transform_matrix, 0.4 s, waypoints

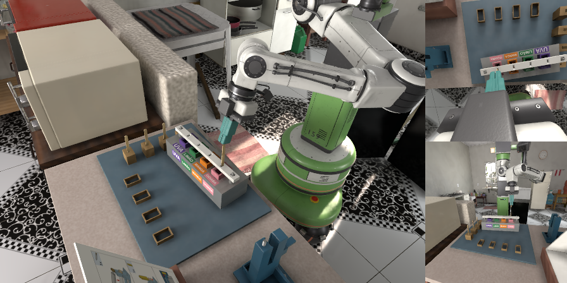R 739 60 216, 32 -2 -95, -7 -100 0, 1. Base. Camera 1174 464 724, -52 -54 -66, -74 68 3
matrix: 0.946 -0.070 0.316 0.739 -0.066 -0.998 -0.020 0.060 0.317 -0.002 -0.948 0.216; gripper: 0.001
base: 0.000 0.000 0.000

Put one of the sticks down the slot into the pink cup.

matrix: 0.943 -0.069 0.324 0.739 -0.065 -0.998 -0.024 0.060 0.325 0.001 -0.946 0.187; gripper: 0.002
